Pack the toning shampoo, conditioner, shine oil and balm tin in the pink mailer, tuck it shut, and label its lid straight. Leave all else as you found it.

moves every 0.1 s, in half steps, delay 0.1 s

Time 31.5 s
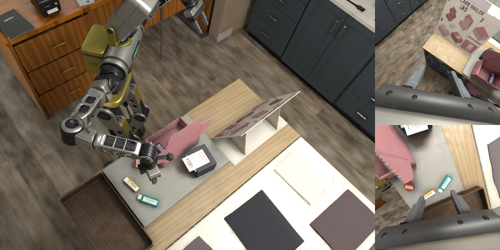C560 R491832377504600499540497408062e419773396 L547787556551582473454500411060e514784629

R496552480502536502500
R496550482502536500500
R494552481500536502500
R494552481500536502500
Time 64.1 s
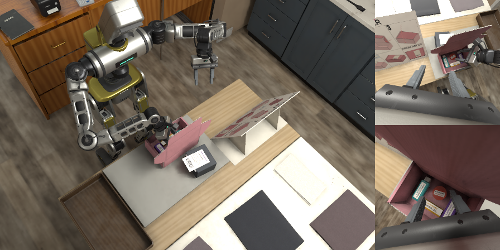C560 R513852436547588495490499401060e423817410 L546795474506589455401501489057e564788554

R440466503501470514500 L505528470514532499500
R434470500501468516494 L506526470514534499493
R433468488499468516500 L506528470514534499500
R434466476499468516487 L506528470512532497492
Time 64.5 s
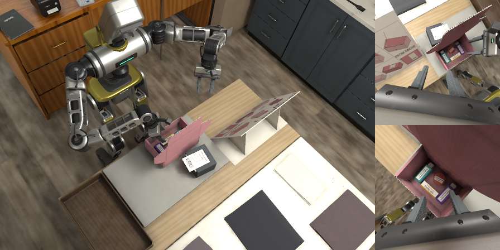C560 R501845436539592503511499401054e417813407 L547800468496593463401500511045e564789548

R439458459499470516500 L508526471512532495500
R445450443497472518491e478480494 L508526471514532495495e497490464
R459446434495472518500e485454491 L508528471512532495500e495482467
R478448432495472518496 L508526471512532495500e495484469
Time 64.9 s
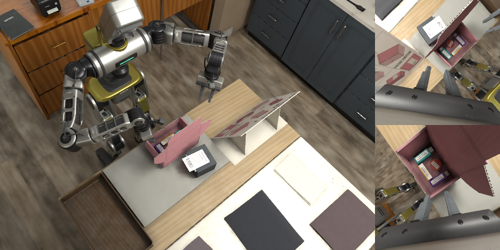C560 R488834424524597509535500406034e408803404 L549807461491597476408501538032e563788537

R504448430493472517500 L510526473513532493500e491486459
R525454436491470517500 L510528471511532493500e491486463
R545458442491470515500e572444508 L510528471511532493500e489482461
R555458446491472513500 L510524471511532491497
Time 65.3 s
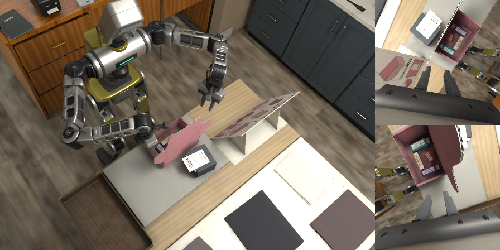C560 R492823410510599507555500417030e418792404 L551813455491599487420500560032e561785529

R544470460491480511500e555440517 L510524473511532491500
R528482474493488507500 L510522475509528493500
R513490487 L508518481507520493500
R504498496 L505510488504514494500
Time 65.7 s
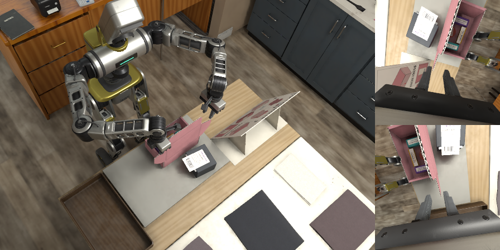C560 R499819404504600504564501423030e427783407 L553818450495600495433500574029e559784522

L502504494
hold
hold
hold
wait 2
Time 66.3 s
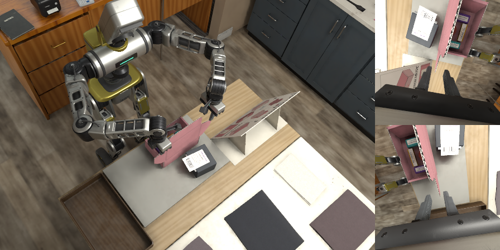C560 R499818404504600503564500423030e427783407 L553819449496600497436500577029e558784519

R502528500500498500496 L500528500500500500497
R506556501 L500556500
R506564501 L500564498500498500500
R504554500 L498554498
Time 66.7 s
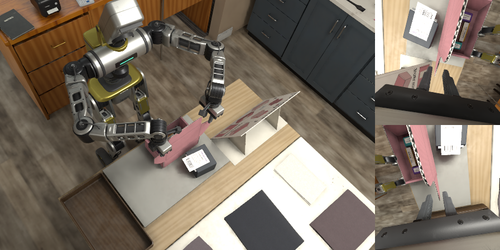C560 R500826404504600503564500423026e427786407 L553826448496600497436500577026e559787520

R500538502 L498538500
R500524502 L498524500
R500512500 L500512500
L500504500
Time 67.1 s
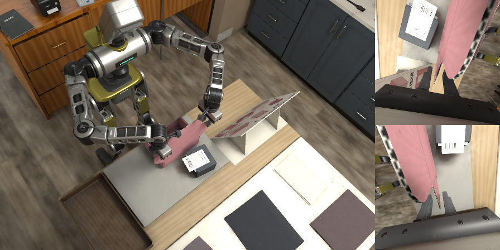C560 R500834404504600503564500423026e427791406 L553834448496600497436500576026e559792521

hold
R500500500500500500496 L500498500500500502496
hold
R500500500500500500496 L500500500500500500496
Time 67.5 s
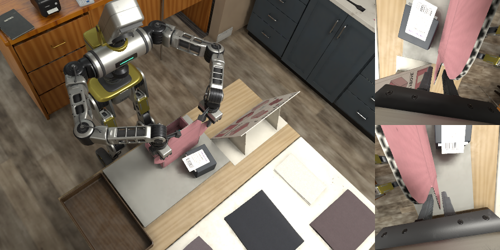C560 R500834404504600503564500423022e427791406 L553834448496600497435500576022e559792521

L500500500500500498496
R500500500500500500496 L500500500500500500496
L498500500500500500496
R500500500500500500496 L500500500500500500496
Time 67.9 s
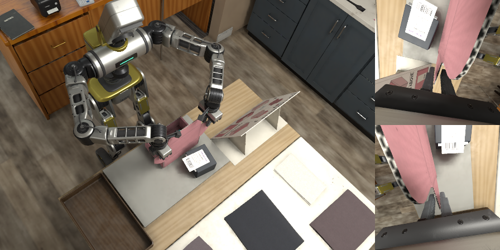C560 R500834404504600503564500423013e427791406 L553834448496600497435500576014e559792521

L500500500500500500496
R500500500500500500497 L500500500500500500497
L500500500500500500497
R500500500500500500497
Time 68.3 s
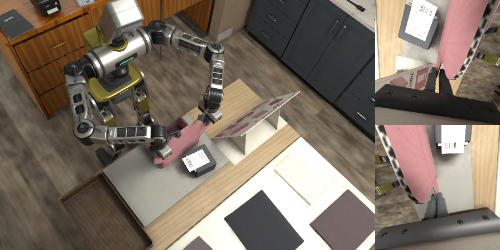C560 R500834404504600503564500423003e427791406 L553834448496600497435500576005e559792521

L500500500500500500497
hold
R500500500500500500506
hold
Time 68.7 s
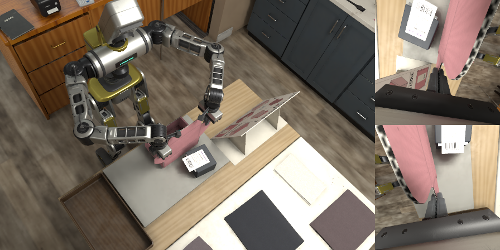C560 R500834404504600503564500423002e427791406 L553834448496600497435500576002e559792521

hold
L500500500500500500506
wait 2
R500500500500504500500 L498500500500496500500
R498500502500512500500 L496500502500490500500
R496500506500522500500 L494500505500480500500
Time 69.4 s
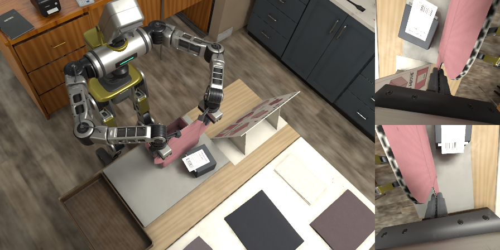C560 R500834404504600503563500423002e427791406 L553834448496600497434500575002e559792521

R495500508498530498500 L491500507498470500500
R495500510498534498500 L491500507498466500500
R495500512500536498500 L489500507498464500500
R495500512500536498500 L489500507498464500500
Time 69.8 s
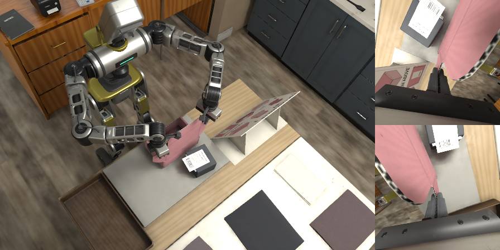C560 R499834406505600501546499411002e425791406 L551834450497600495421501561002e560792523

R495500514500536498500 L487500507498464500500
R497500514498536498500 L488500505498464500500
R497500514498536498500 L488500505498464500500
R497500514498536498500 L486502505496464500500
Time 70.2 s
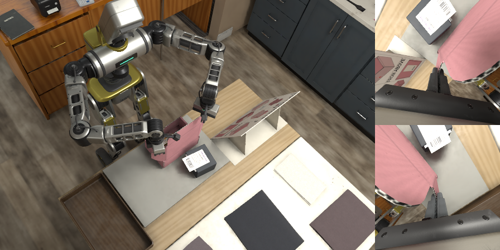C560 R497834409507600498518497402002e422791405 L549834452500600493406502534002e561793525

R497500514500536496500 L486502505496464500500
R499500514500536496500 L486502503496464500500
R499500514498536496500 L486502503496464500500
R501502514498536496500 L486502503496464500500
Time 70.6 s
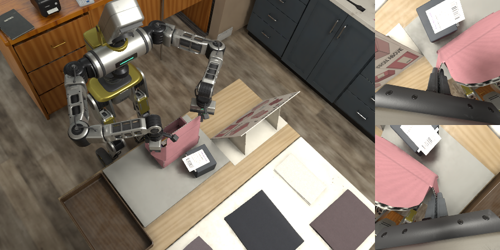C560 R497834411509600495490496401002e421792405 L546834453503600491400504507002e561793527

R501502516498536496500 L486502503494464499500
R501502516499536494500 L484502503494464499500
R501502516499536494500 L484502501494464499500
R501502514499536494500 L484504501492466499500
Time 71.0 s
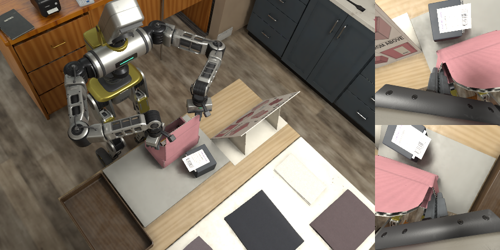C560 R497835414511599491467495406002e421792405 L543835453507599488402505483002e561793527

R501504514499536492500 L484504501492466499500
R501504514497534492500 L484504501490466499500
R501504516497534490500 L484504501490466497500
R501506516495534488500 L484506503486468497500
